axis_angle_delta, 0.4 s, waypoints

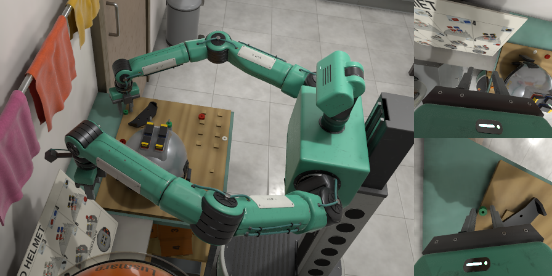R 782 -247 36, -1 0 -100, -82 -57 1, 33. L 705 316 312, 0 0 -100, 4 -100 0, 45. Base. Camera 388 966 1350, 3 -66 -75, -98 -15 10

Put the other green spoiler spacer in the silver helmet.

right position: -0.1 0.0 -0.1; rotation: 0.07 -0.35 0.93 0.6; gripper: 1.5
left position: 0.0 0.0 0.0
base: 0.0 0.0 0.0
